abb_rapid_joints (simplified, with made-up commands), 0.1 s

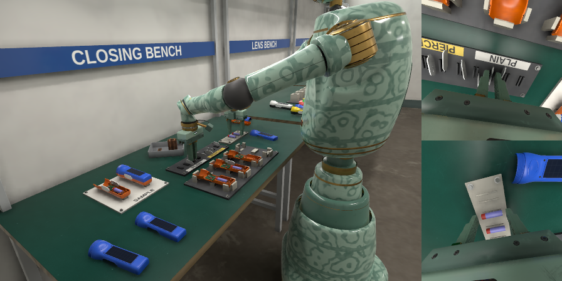R joints 58 44 -74 99 91 -99 14, 454 -228 28, 0 0 -100, -93 36 0, 60. L joints 75 13 -87 54 100 -90 48, 578 114 31, 0 0 -100, 36 93 0, 13. Torso joints 318. Base. Camera 248 1013 452, 25 -90 -35, -97 -25 -5
T_ROB_R: MoveAbsJ [58.4,44.3,-73.7,99.3,91.2,-98.6,14.0], v10, fine, tool0;
T_ROB_R: g_MoveTo 60.2;
T_ROB_L: MoveAbsJ [75.4,12.8,-87.1,54.2,99.9,-90.3,48.5], v10, fine, tool0;
T_ROB_L: g_MoveTo 13.0;
Set_torso [317.7];
Set_base [0.0,0.0,0.0];

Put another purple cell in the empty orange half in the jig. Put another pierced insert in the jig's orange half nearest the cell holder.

T_ROB_R: MoveAbsJ [58.4,44.3,-73.7,99.2,91.1,-98.6,14.0], v10, fine, tool0;
T_ROB_L: MoveAbsJ [75.2,12.6,-87.0,53.7,99.7,-89.9,48.1], v20, fine, tool0;
Set_base [0.0,0.1,0.0];
